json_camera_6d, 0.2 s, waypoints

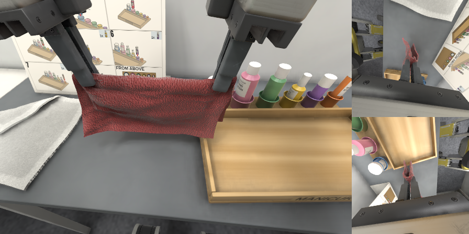R 65 -53 224, -14 67 73, -6 73 -68, 5. L -131 -63 232, 13 68 72, 6 -73 68, 5. Base. Head 6 47. Camera 302, 0 -68 -73
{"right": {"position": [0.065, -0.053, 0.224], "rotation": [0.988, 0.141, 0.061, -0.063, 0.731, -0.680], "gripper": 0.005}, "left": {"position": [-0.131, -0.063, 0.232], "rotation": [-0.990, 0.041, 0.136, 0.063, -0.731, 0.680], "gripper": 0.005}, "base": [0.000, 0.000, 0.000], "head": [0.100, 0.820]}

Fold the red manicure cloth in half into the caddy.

{"right": {"position": [0.116, -0.058, 0.230], "rotation": [0.990, 0.129, 0.060, -0.054, 0.731, -0.680], "gripper": 0.004}, "left": {"position": [-0.079, -0.068, 0.239], "rotation": [-0.989, 0.046, 0.139, 0.061, -0.732, 0.678], "gripper": 0.005}, "base": [0.000, 0.000, 0.000], "head": [0.098, 0.819]}
